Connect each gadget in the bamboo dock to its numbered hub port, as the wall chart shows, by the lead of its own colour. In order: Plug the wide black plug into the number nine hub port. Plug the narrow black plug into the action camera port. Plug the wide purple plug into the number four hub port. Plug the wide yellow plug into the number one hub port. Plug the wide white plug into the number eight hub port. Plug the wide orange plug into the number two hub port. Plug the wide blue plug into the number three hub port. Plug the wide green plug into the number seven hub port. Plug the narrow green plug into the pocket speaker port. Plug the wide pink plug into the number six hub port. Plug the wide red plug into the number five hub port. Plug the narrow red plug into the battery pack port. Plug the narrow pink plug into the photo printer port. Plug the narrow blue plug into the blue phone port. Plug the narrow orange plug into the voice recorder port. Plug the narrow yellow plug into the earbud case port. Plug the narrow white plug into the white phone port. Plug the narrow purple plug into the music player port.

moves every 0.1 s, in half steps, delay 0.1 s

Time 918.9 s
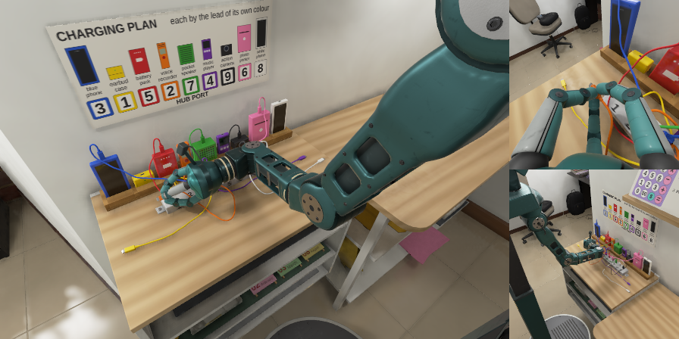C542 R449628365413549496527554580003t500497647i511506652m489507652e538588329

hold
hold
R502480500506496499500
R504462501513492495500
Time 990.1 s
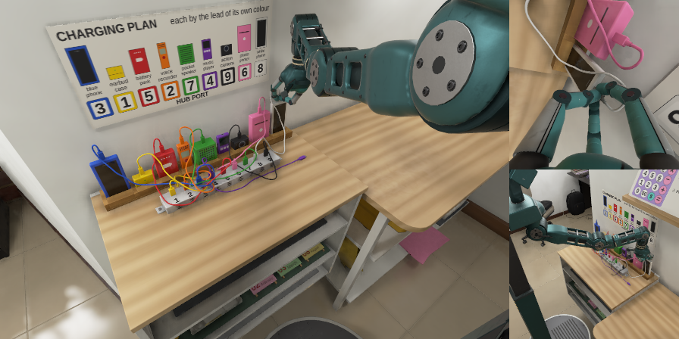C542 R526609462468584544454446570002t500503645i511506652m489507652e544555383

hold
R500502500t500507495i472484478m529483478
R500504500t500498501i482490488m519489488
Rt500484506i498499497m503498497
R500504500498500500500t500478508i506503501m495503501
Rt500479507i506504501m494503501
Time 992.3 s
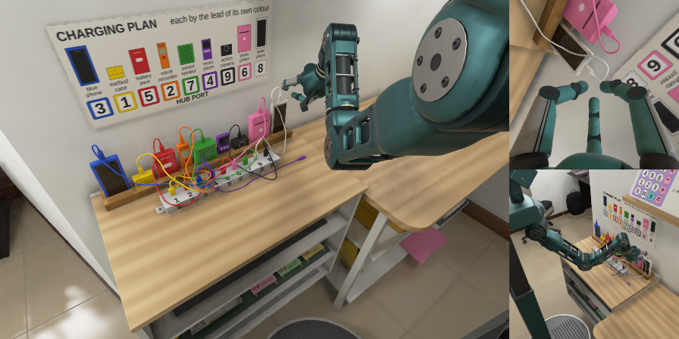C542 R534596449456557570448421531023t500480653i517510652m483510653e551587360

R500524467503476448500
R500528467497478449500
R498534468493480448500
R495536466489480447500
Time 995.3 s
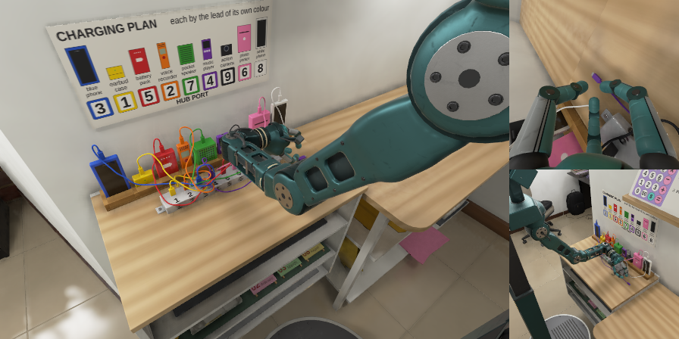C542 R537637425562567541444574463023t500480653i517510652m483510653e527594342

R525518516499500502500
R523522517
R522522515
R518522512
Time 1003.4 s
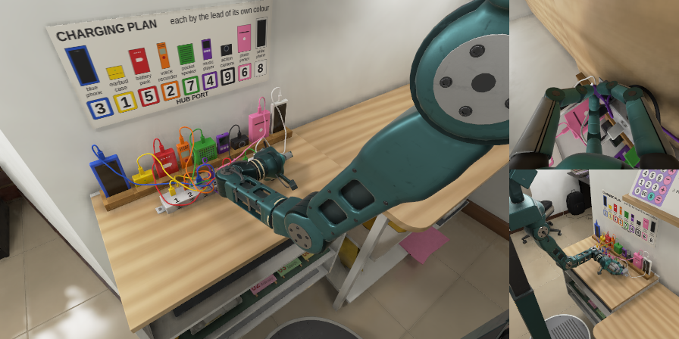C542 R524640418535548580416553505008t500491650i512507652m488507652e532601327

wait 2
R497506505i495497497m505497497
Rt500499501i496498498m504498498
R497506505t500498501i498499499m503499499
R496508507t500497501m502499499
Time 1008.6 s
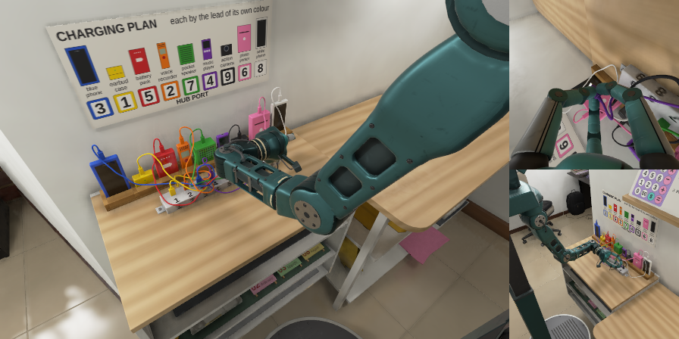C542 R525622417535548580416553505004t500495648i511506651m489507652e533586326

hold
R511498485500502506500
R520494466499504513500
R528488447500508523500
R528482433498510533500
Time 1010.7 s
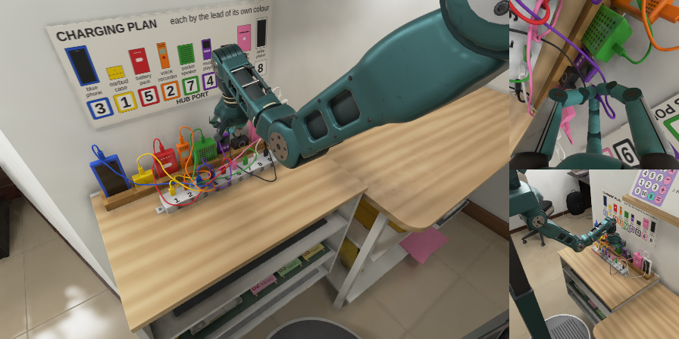C542 R481615427471580553447441561004t500495648i511506651m489507652e524572350

R489506515482506503500
R496502507490504501500
R499502502
hold
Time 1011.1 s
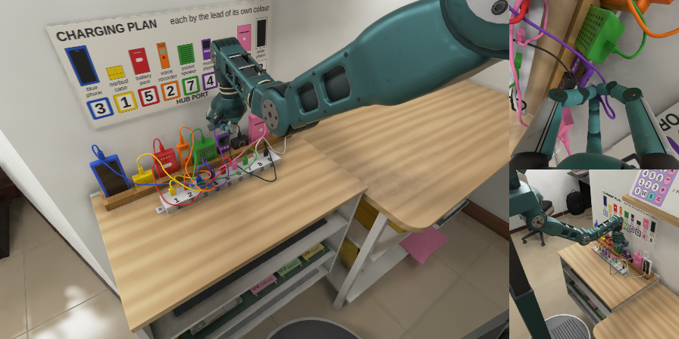C542 R479616430472585544451448570004t500495648i511506651m489507652e520562360

hold
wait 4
R500504500
R500510500
R500512500
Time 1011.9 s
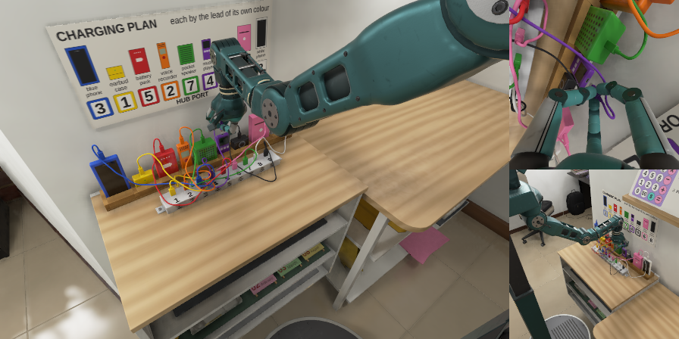C542 R479617430472585544451448570004t500495648i511506651m489507652e520562360

R500510500
R500508500
R502506500
R502506500
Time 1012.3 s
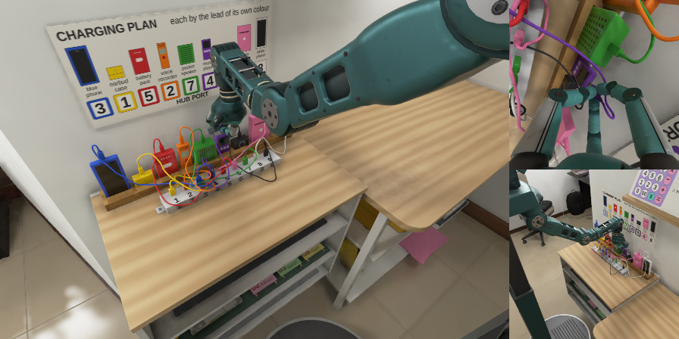C542 R479619430472585544451448570004t500495648i511506651m489507652e520562360

R500506500
hold
R500504500
hold
hold
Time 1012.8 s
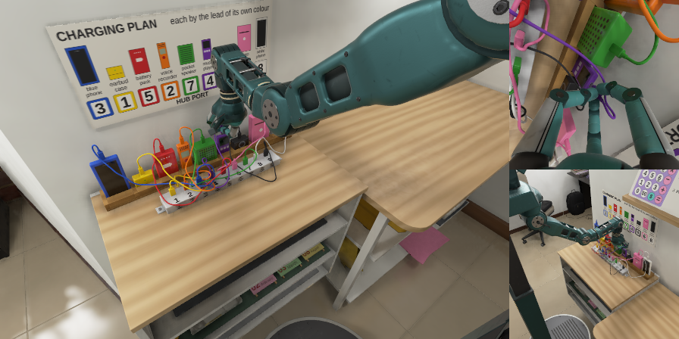C542 R479620430472585544451448570002t500498646i511506651m489507652e520562360

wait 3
R498506500i473485480m527484479
R498510500
R500512500
R501514498
R501516498498500500500
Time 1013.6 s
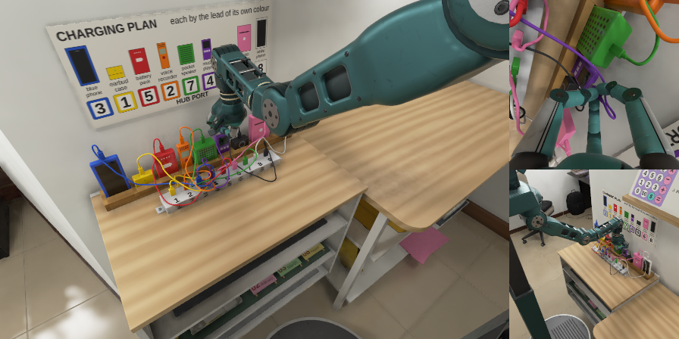C542 R479620430472585545451447570002t500499646i511506651m489507651e520562360

R500518498
hold
hold
hold
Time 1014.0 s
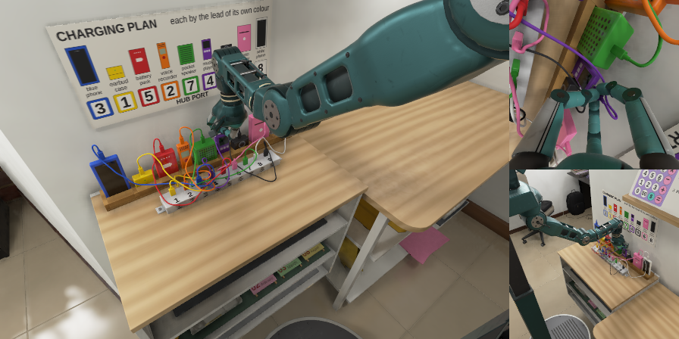C542 R479621430471585545452447570001t500501645i511506651m489506651e521562360

hold
hold
R501516498t500509494i472484478m528484478
R501518498m529483478
R501520498
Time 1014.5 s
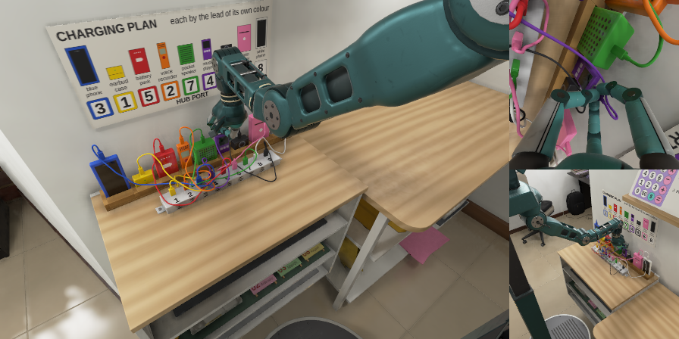C542 R479621430471585545452447569001t500501644i511506651m489506651e521562360

R501522498
R501522498
R501522498
hold
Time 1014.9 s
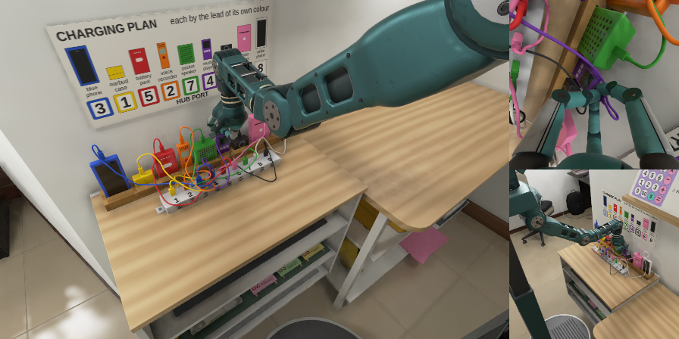C542 R479622430471584545452446569002t500502644i511506651m489506651e521563360

hold
Ri471484478
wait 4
R500512498
R500510498
R500508500
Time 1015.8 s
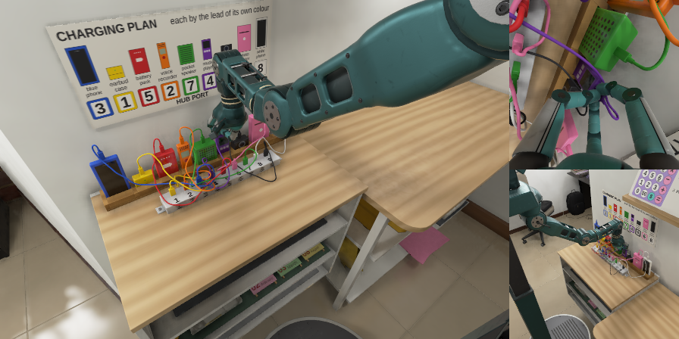C542 R479623430471585545452447570002t500502644i511506651m489506651e521563360

R500504500
hold
Rm529483477
hold
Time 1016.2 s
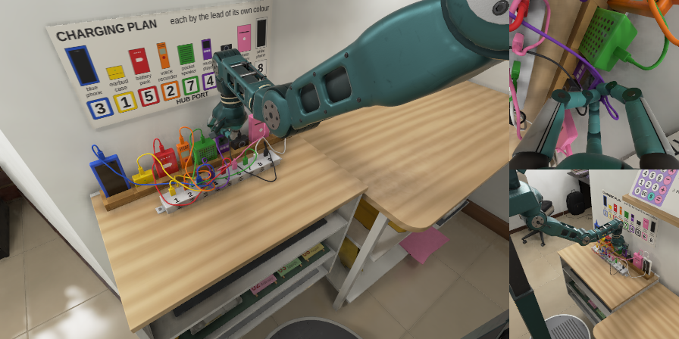C542 R479623430471585544452447570002t500502644i511506651m489506651e521562360

hold
R500500500500500500500
hold
hold
hold
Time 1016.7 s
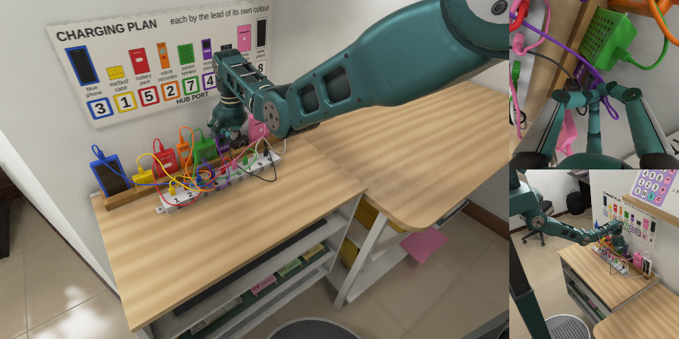C542 R479623430471585544452447570002t500502644i511506651m489506651e521563360

hold
Rt500507496i472484479m528484478
R500504500t500499500i480489487m520488486
Rt500486506i496498497m505497497
Rt500478508i506504501m494503501
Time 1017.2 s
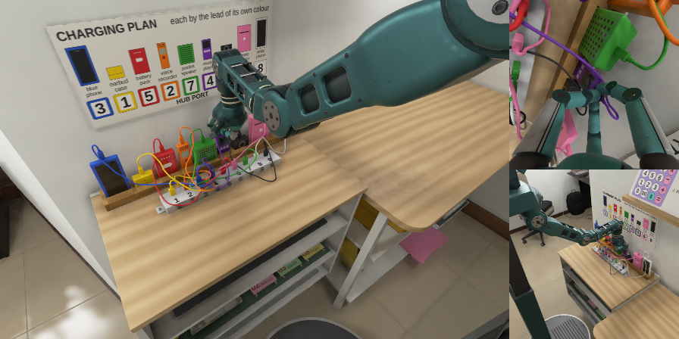C542 R479623430471585544452447570002t500501645i511506651m489507651e521563360

R500504498498500499500t500477508i507504502m493504501
Rt500488504i507504502m493504501
Rt500496501i506503502
R500500500i504503501m499501500
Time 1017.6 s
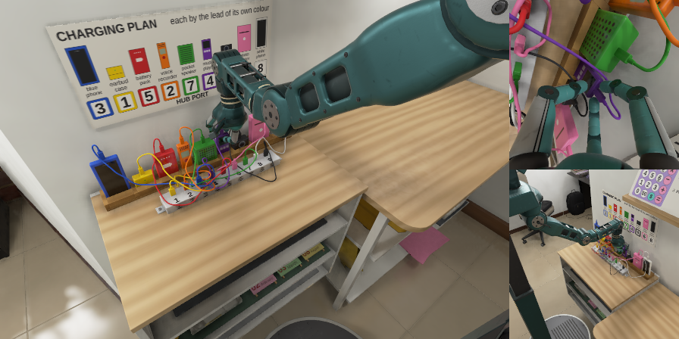C542 R479623429472585543451448570025t500479653i518510653m482510652e521562360

Ri503502500
hold
R502498500502500501500i499500500
R504488493507500504500i498499500
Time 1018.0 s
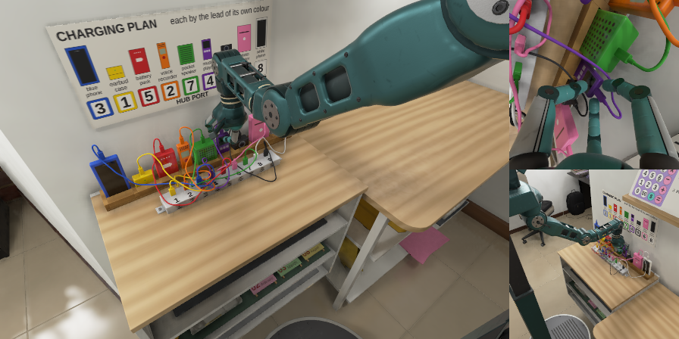C542 R479623429471585544451448570028t500479653i521512653m481511652e521562360

R511472485515500509500
R518452473520500515500
R525438461525500518500i499499500
R536438445527500518500
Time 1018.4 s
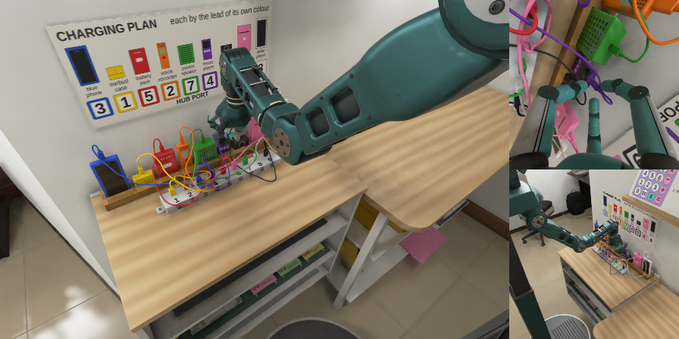C542 R483613424463575555457434561026t500479653i519511653m481511652e528575348

R545442435529500517500
R556454420527500516500
R563468408522500515500
R568478402518500512500
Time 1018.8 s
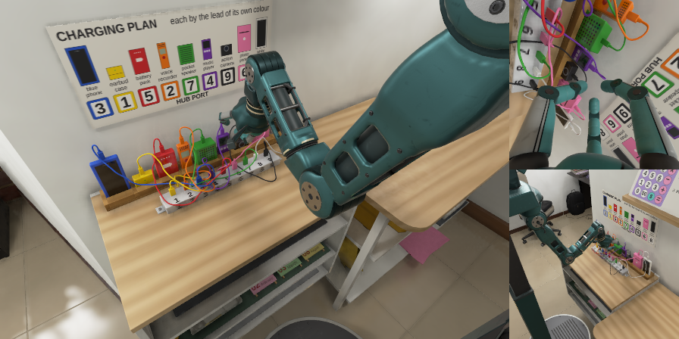C542 R494603407456558568466419547026t500479653i518510653m481511652e541587326

R569482400512500507500
R570488402507500504500
R567496407
R556512422498500499500
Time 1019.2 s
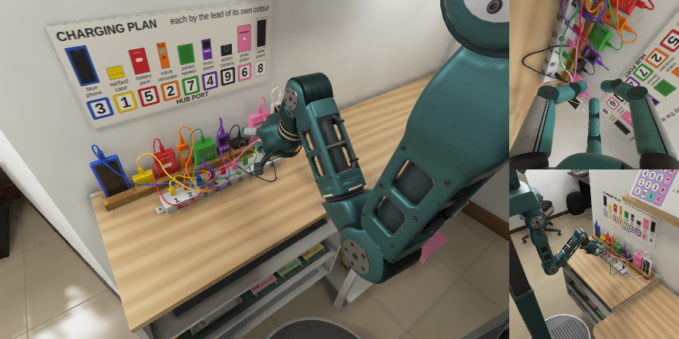C542 R507599389454552572469415542026t500479653i518510653m481511652e551590308

R541526442493500498500
R520534472
R502534500498500499500
R496524507
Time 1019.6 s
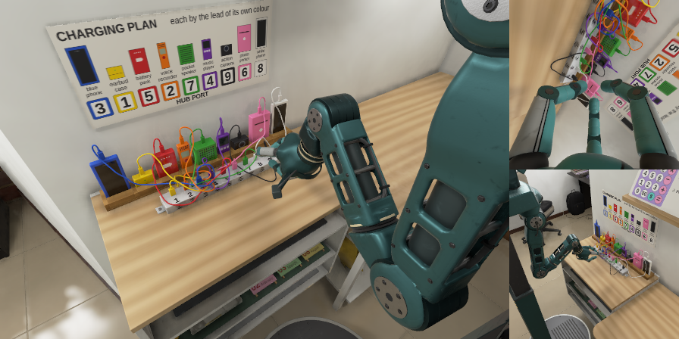C542 R514606379454555570468416545026t500479653i518510653m481511652e558589293

hold
hold
hold
hold
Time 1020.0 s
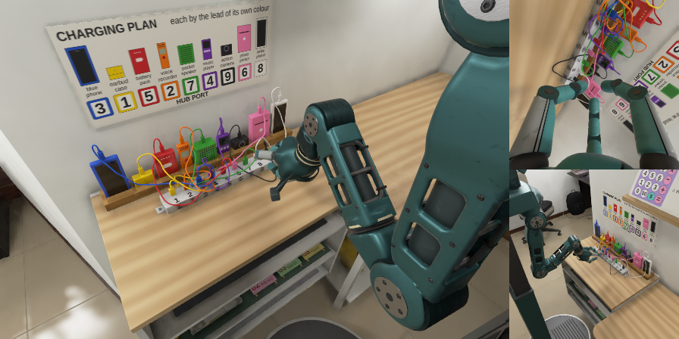C542 R514607379454555570468417545026t500479653i518510653m481511652e559589293

hold
hold
hold
hold
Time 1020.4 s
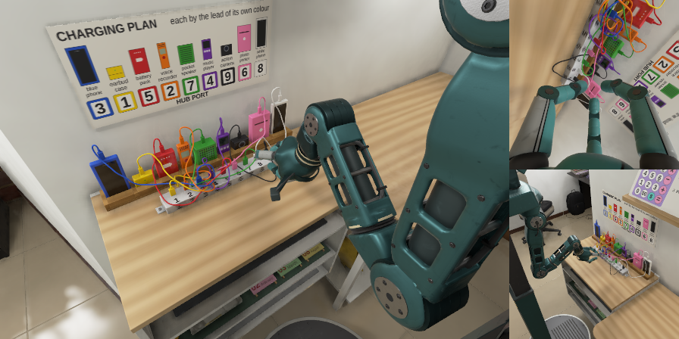C542 R514607379454555570468417545026t500479653i518510653m481511652e559589293

hold
hold
hold
hold
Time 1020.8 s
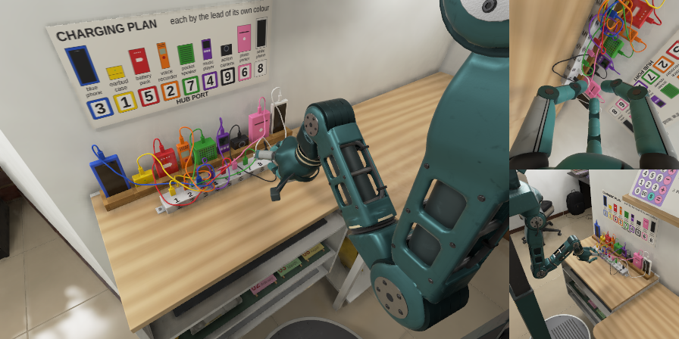C542 R514607379454555570468417545026t500479653i518510653m481511652e559589293

hold
hold
hold
hold
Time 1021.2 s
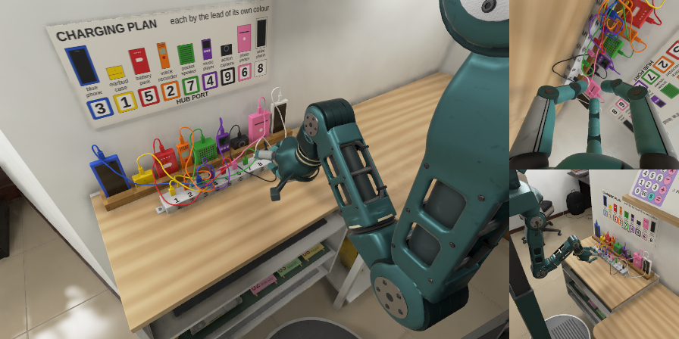C542 R514607379454555570468417545026t500479653i518510653m481511652e559589293

done
